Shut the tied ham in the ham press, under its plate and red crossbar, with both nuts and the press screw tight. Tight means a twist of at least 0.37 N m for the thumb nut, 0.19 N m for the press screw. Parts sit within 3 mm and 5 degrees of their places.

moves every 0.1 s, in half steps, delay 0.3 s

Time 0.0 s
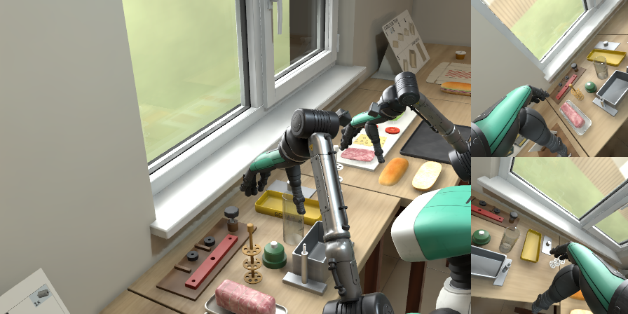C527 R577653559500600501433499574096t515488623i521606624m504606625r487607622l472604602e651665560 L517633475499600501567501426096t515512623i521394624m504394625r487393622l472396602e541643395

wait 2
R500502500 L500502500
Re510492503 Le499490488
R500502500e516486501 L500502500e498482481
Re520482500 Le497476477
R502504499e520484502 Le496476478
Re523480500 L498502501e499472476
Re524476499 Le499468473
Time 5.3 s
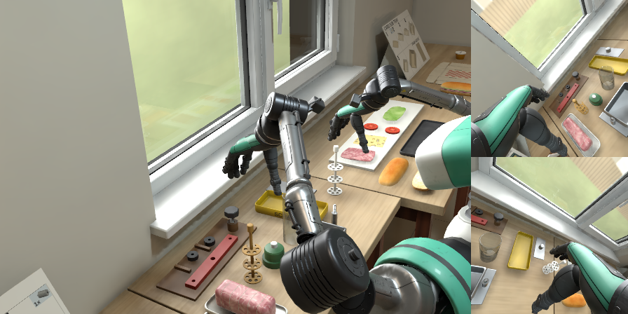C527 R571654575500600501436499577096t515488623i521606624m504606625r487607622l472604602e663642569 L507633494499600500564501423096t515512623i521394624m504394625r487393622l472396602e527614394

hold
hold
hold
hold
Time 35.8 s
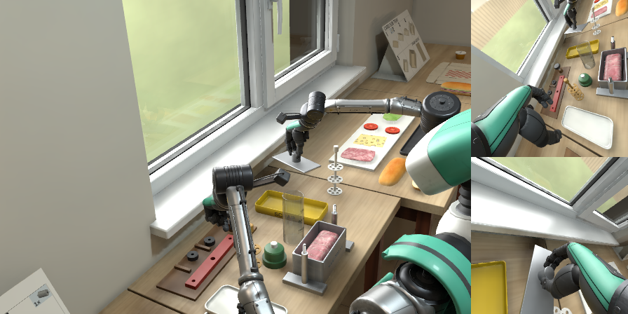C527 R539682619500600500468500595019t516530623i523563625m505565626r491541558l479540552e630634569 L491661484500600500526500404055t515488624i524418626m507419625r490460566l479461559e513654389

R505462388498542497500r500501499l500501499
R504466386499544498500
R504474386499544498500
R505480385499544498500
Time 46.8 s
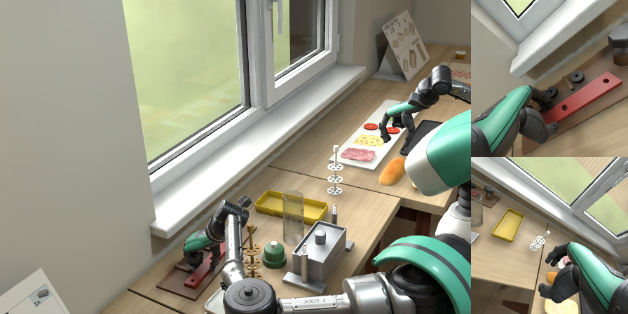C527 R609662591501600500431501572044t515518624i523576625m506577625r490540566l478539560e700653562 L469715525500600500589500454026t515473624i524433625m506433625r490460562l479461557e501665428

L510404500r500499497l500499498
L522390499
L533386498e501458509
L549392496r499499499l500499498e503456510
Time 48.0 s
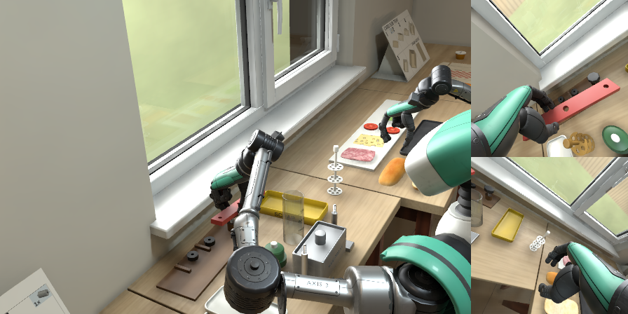C527 R609661591501600500431501572044t515518624i523576625m506577625r490540566l478539560e700653562 L492668524499600500588501453026t516474624i523433625m507433625r490458556l478459551e502648432

L619498490499504498500e520440517
L615516491e525436517
L606532492e519456523
L582550494499502498500
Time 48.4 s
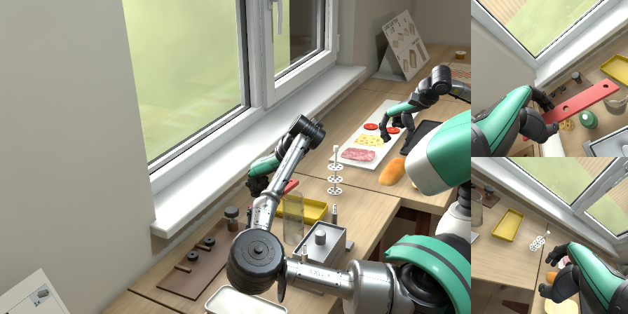C527 R609662591501600500431501572044t515518624i523576625m506577625r490540566l478539560e700653562 L515662523499600500587501451026t516474624i523433625m507434625r490458556l478459551e503642437

L556556496
L528552497
L509536499
L500518500502500499500
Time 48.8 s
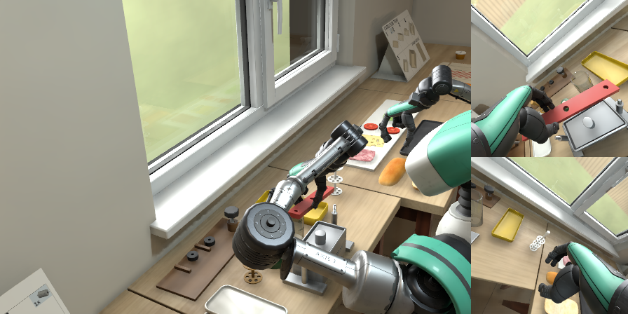C527 R609662590501600500431501572044t515518624i523576625m506577625r490540566l478539560e700653562 L535666522499600500586500449026t516474624i523433625m507434625r490458556l478459551e507633442

hold
hold
hold
hold
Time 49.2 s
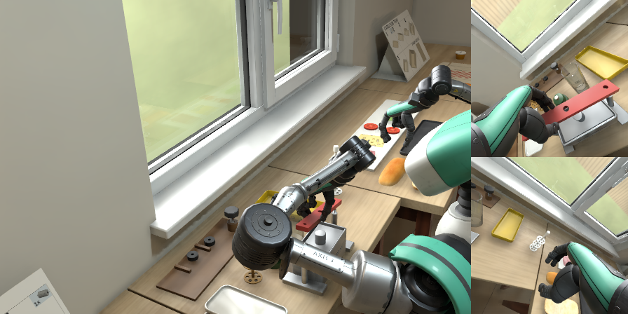C527 R609662591501600500431501572044t515518624i523576625m506577625r490540566l478539560e700653562 L540676522499600499586500449026t516474624i523433625m506434625r490458556l478459551e507635444

L499502496510502493500
L500506493521502488500
L499512491525500487500
L498516494522500489500
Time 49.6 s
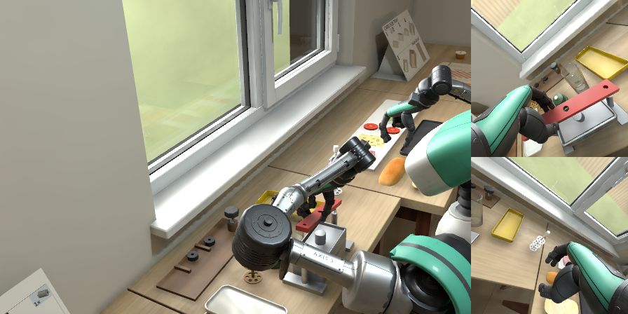C527 R609662591501600500431501572044t515518624i523576625m506577625r490540566l478539560e700653562 L540676522500600500586500449026t516474624i523433625m506434625r490458556l478459551e507636444

L499520496516500491500t503461483m499519492r500499500l500499500
L500518497508500494500
L502512499503500498500
hold
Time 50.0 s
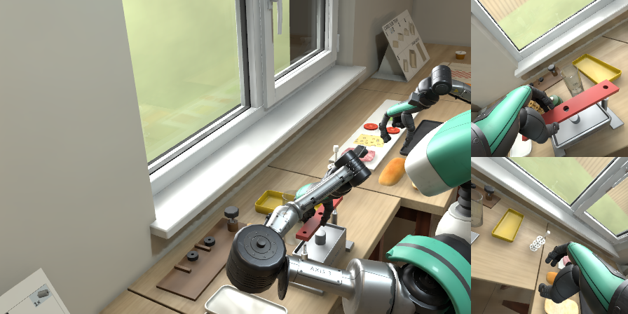C527 R609661590500600500431501572044t515518624i523576625m506577625r490540566l478539560e700653562 L540679521508598515586501448026t516474624i523433625m507434625r490458556l478459551e504641436

hold
hold
hold
L500500500502496499500
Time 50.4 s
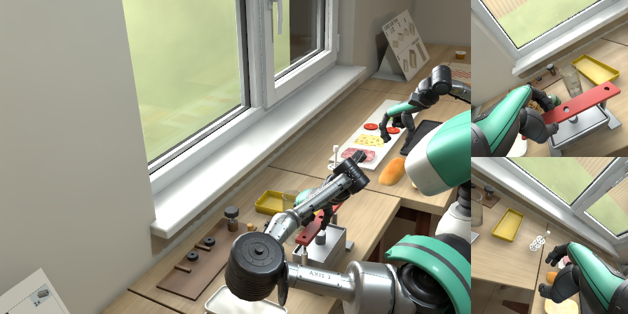C527 R609662591501600500431501572044t515518624i523576625m506577625r490540566l478539560e700653562 L540682521510598518586501448026t515474624i523434625m507433625r490457556l478458551e503643434

L500504500502494499500
L500508500e502496503
L500508500
L500508500
L499510498
L500510500
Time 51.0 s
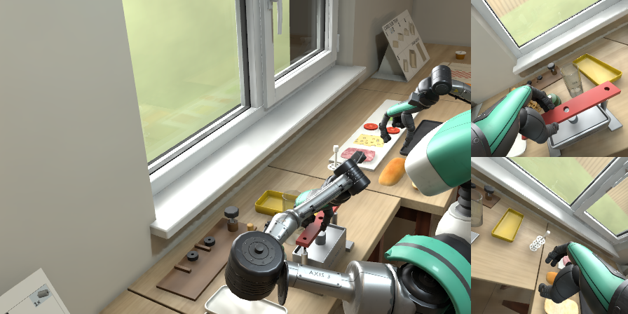C527 R609662591501600500431501572044t515518624i523576625m506577625r490540566l478539560e700653562 L540683521509598518587501451026t515474624i523434625m507433625r490457556l478458551e503643434

L502510499
L502508499
L500508500
L500510500
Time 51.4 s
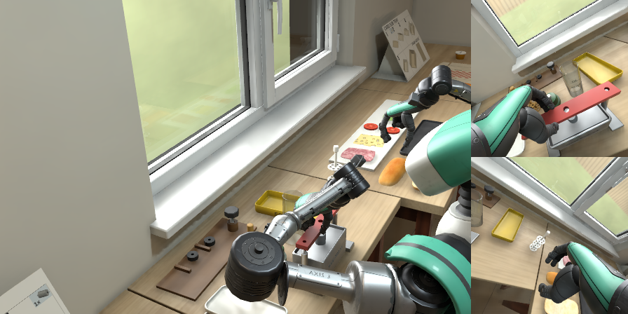C527 R609662591501600500431501572044t515518624i523576625m506577625r490540566l478539560e700653562 L540685521509598518587501451026t515474624i523434625m507433625r490457556l478458551e503644434

L502510499
L502510499
L500508500
L500508500
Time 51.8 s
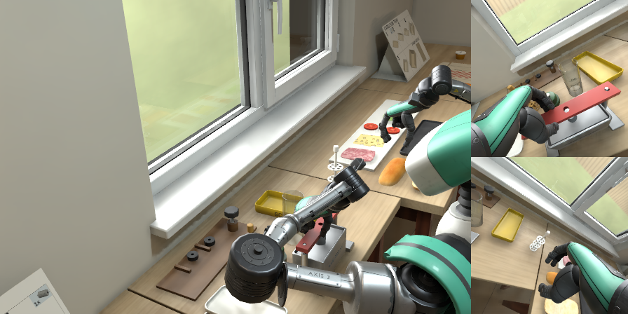C527 R609662591501600500431501572044t515518624i523576625m506577625r490540566l478539560e700653562 L540688521509598518587501451026t515474624i523434625m507433625r490457556l478458551e502645435

L499506498
L500504497
Lt505461483
hold
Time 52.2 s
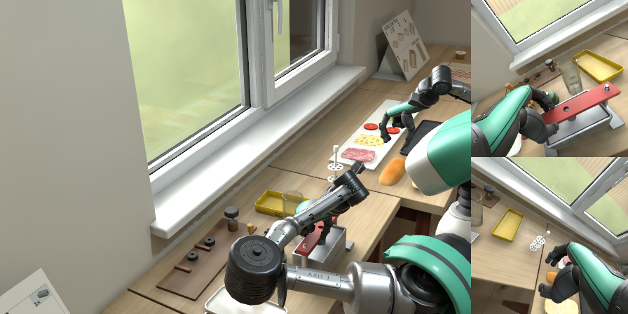C527 R609662591501600500431501572044t515518624i523576625m506577625r490540566l478539560e700653562 L540690521509598518587501451026t515474624i523434625m507433625r490457556l478458551e502646435

hold
Lt502479494i499510497m499510497
L500494500498498501500t499500500i500501500m500501500
L496466501497496502500t500501500i500499500m500499500
L486434505497494502500t500501500i500498500m500498500e508466504
L460418509497482502500t500501500i500497500m500498500
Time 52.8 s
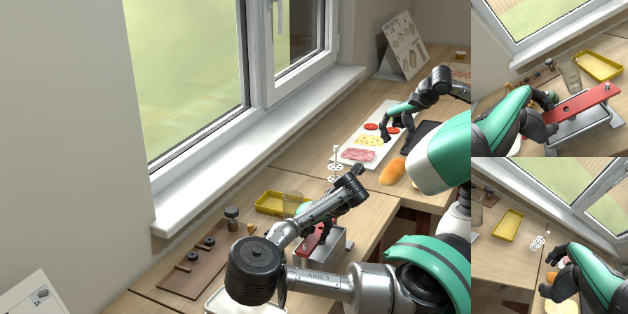C527 R609662591501600500431501572044t515518624i523576625m506577625r490540566l478539560e700653562 L540691521509598518587501451026t515474624i523433625m507433625r490457556l478458551e502646435

L432426515495468504500t500506500i500493500m500493500r500500503l500500502
L408452520494458502500t500508500i500492500m500492500r500500504l501502505
L394470525494452502500t501506500r500501504l501504505
L388488527495450504500r500502506l500502504e506490522
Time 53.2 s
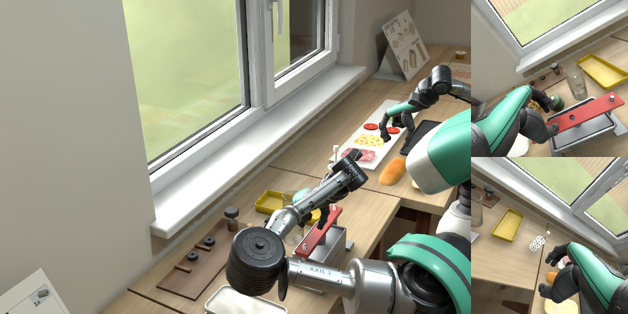C527 R609661591500600500431500572044t515518624i523576625m506577625r490540566l478539560e700652562 L536679522507598517590501456030t514476624i523432625m507431625r490457556l478458551e503641435

L390498526495450504500r500503504e513478528
L389506524495450506500r500502503l500500502e514480532
L389510524495450506500t500499500r500500502e513490542
L390520526496450505500t500499500r500500502l501500502e513500552
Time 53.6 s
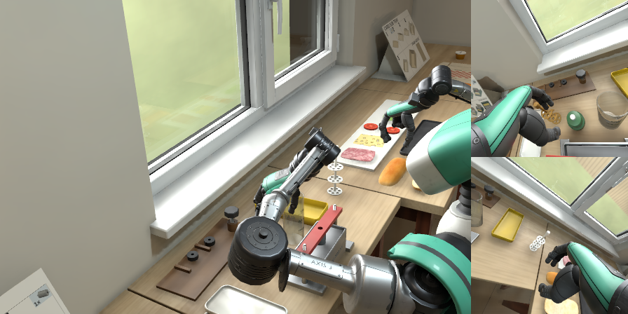C527 R609662591501600500431501572044t515518624i523576625m506577625r490540566l478539560e700653562 L516672526501599514599501487044t515483624i523424625m507424625r490458561l479461556e505638439

L390528526496450505500
L390532526496450505500l501500502
L394540525494452505500l500500501
L402546525496456505500
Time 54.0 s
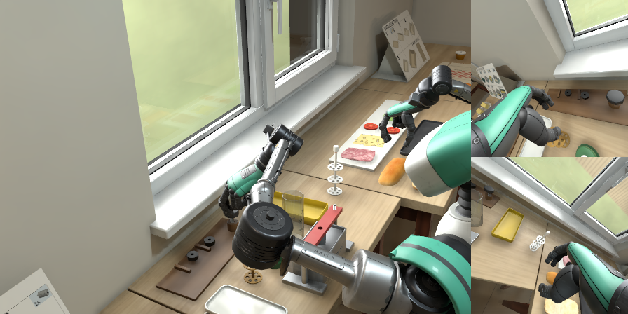C527 R609662590501600500431501572044t515518624i523576625m506577625r490540566l478539560e700653562 L493675530495600509598503522044t515483624i523424625m507423625r490460565l478461558e507636448

L408552523496460505500
L426558517496468505500
L448560513495476506500
L473554507495486506500
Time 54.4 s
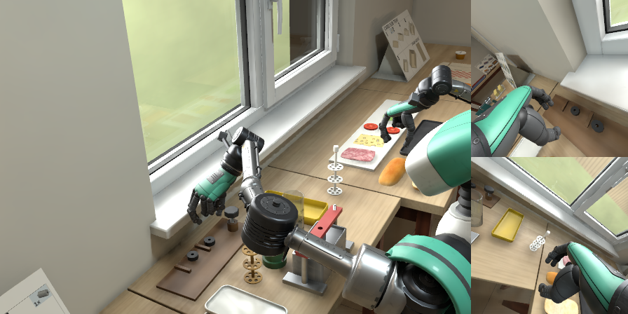C527 R609662591501600500431501572044t515518624i523576625m506577625r490540566l478539560e700653562 L471682534492600503585506553044t515483624i523424625m507423625r490460566l479461559e512641463

L491542504495496506500
L498524501
L500510500
hold
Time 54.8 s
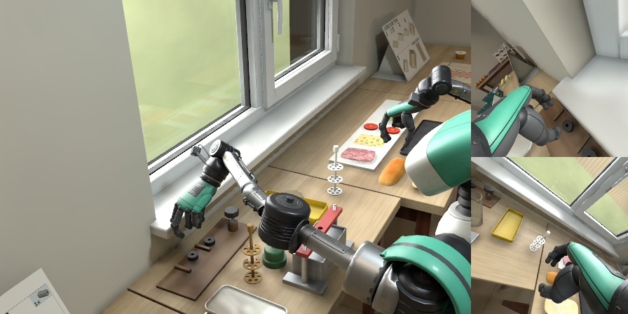C527 R609662591501600500431501572044t515518624i523576625m506577625r490540566l478539560e700653562 L459693537490599497573510567044t515483624i523424625m507423625r490460566l479461559e520650478

hold
hold
L500500500i500499500
Lt500505501i499493501m499507497
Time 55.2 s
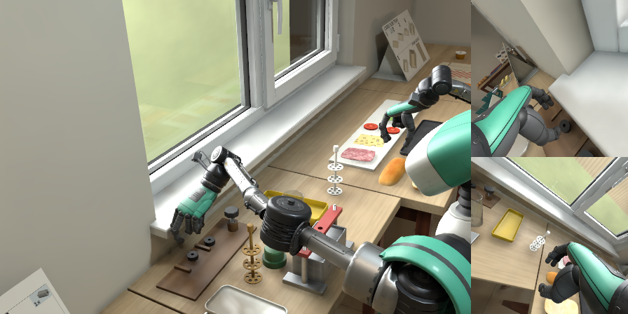C527 R609662590500600500431501572044t515518624i523576625m506577625r490540566l478539560e700653562 L459697537488599496573512567044t515483624i523424625m507423625r490460566l479461559e520652478

Lt499515501i496483501m498525482
Lt500524500i495476499m499529466
Lt500524498i494478497m501524455
Li495487497m501511470
Lt500508498m501503486
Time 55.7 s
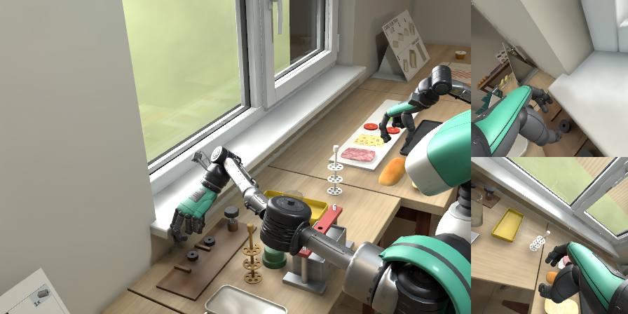C527 R609662590501600500431501572044t515518624i523576625m506577625r490540566l478539560e700653562 L459697537488599496573512567050t515491625i521412627m505440615r490460566l479461559e520652478

Lm500500494
hold
hold
Lt500497501i500502501
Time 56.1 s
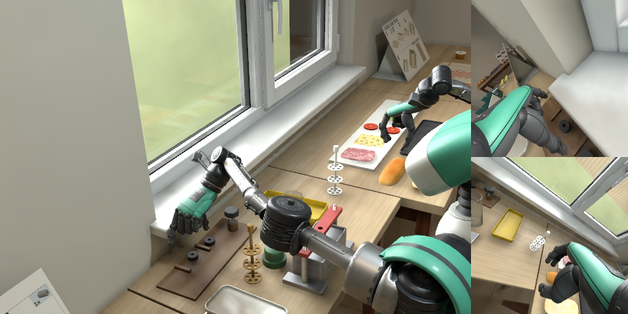C527 R609662591501600500431501572044t515518624i523576625m506577625r490540566l478539560e700653562 L459697537488599496573512567071t515512623i515395624m506457578r490460566l479461559e520652478

L500500500502500496500t500489502i500512502
L500500500502498493500t500484502i500517502
L499498498501498492500
L499502498503500490500t500491499i500510499
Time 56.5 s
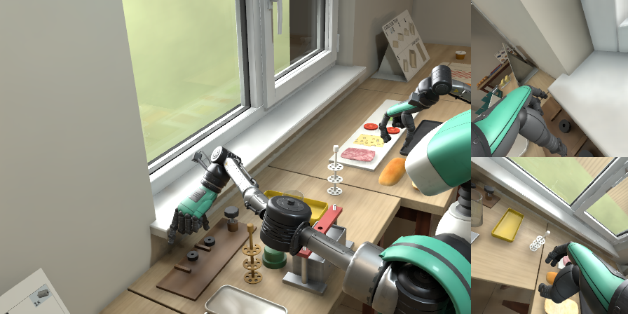C527 R609662591501600500431501572044t515518624i523576625m506577625r490540566l478539560e700653562 L459697537488599496573512567070t515511623i515395624m506456574r490460566l479461559e520652478

L499526498504500492500t500492499i500510499
L498552497504498492500t500491500i500511500
L498566497501498492500t500489500i500506500
L498564497501500492500t500496500i500504500
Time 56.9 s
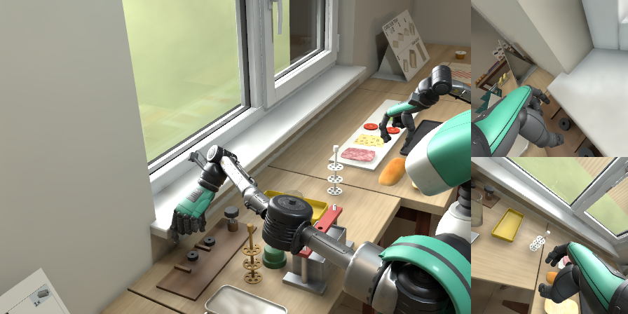C527 R609662591500600500431501572044t515518624i523576625m506577625r490540566l478539560e700653562 L459697537493600497573507568047t515496625i515412626m506456574r490460566l479461559e521653479

L500554500t500498500
L500538497502500499500t500498500
L502520499t500496500i500505500
Lt501482497i501518497m500500498r500500498l500500498
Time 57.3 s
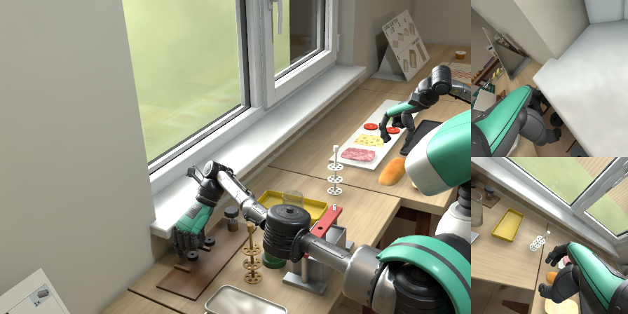C527 R609662591501600500431501572044t515518624i523576625m506577625r490540566l478539560e700653562 L459710536500600499573501568031t515485624i515422625m506456574r490460566l479461559e521658480

Lt500497500i500502500m501500500r499500500l501500500
Lt500502500i499495500m500500501r500500501
Lt500508501i499490501r500500501l500500501
Lt500505500
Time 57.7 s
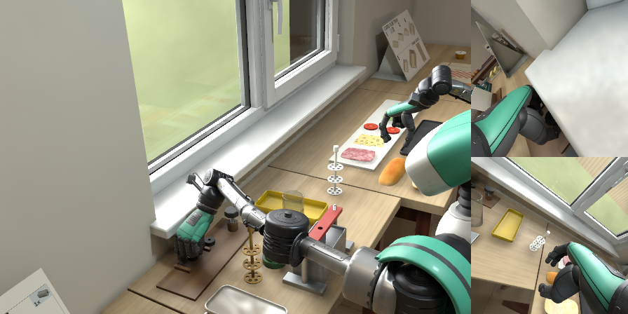C527 R609661590501600500431501572044t515518624i523576625m506577625r490540566l478539560e700653562 L459714536500600500573500568017t515476624i516433624m506456573r490460565l478461559e520661479

L500498500t500502500
hold
L500498500
Li500501500
hold
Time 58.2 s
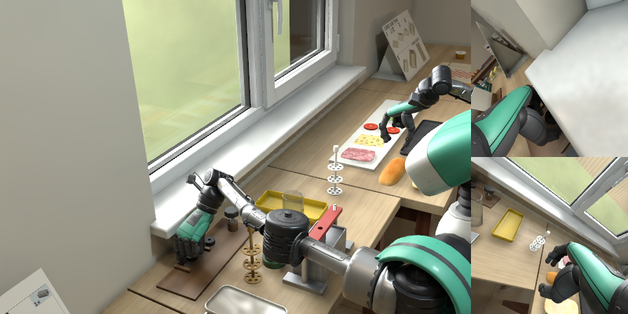C527 R609662591501600500431501572044t515518624i523576625m506577625r490540566l478539560e700653562 L459714536500600500573500568028t515483624i515423625m506456575r490460566l478461559e520661479

hold
Lt500494500i500504500
Lt500488500i500510500
Lt500488500i500511500
Lt500489500i500511500
Lt500500499i500502500
L500494500t500494498i501507498m500500498r500500498l501500499
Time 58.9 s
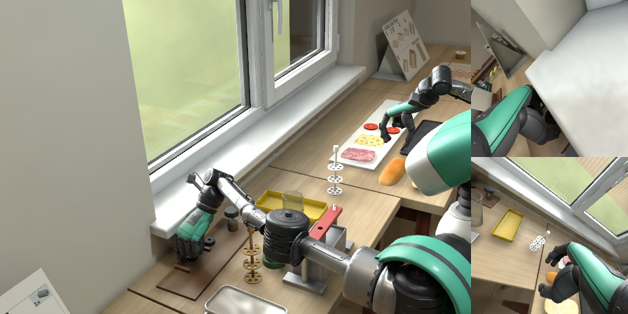C527 R609662591501600500431501572044t515518624i523576625m506577625r490540566l478539560e700653562 L459714536500600500573500568022t515479624i515427625m506456575r490460566l478461559e520661479

L502474499t501487496i502513496m500500497r500500497l501500497
L503448498t501484495i502515495e494466492
L517420493t502482495i502516495m500500497r500500497
L532400486500504500500m500500497r500500497l501500498
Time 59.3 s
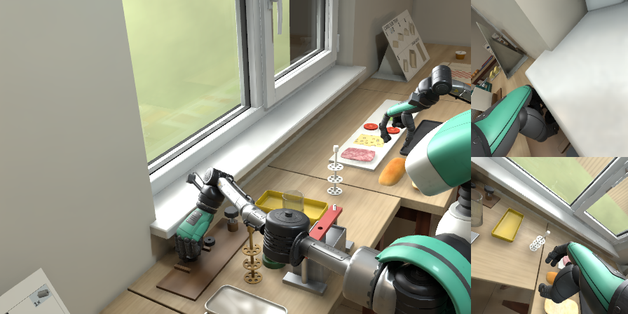C527 R609662591501600500431501572044t515518624i523576625m506577625r490540566l478539560e700653562 L459714536500600500573500568015t515474624i515432626m506456574r490460566l478461559e520661480

L548396478500508500500m500500497l501499498
L562402473500510500500m500500497r500500497l500499498e468438439
L574412469499510498500m500500497l500500498e480430443
Re499500498 L581418466499510498500m500500497r500499497l500500498e493420443
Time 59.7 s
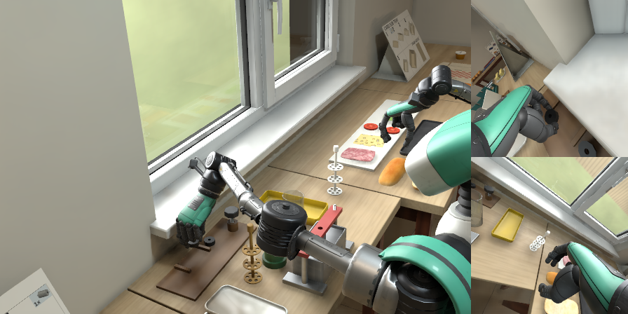C527 R609662591500600500431501572044t515518624i523576625m506577625r490540566l478539560e700653562 L462699535499600500574500567013t515473624i515434625m506456570r490460562l479461556e517652474

L587426464499512498500e504416445
L592432460499512498500m500500497r500499498l500499498e514414445
L597442459499514498500e525414450
L598448458499514498500e535414453
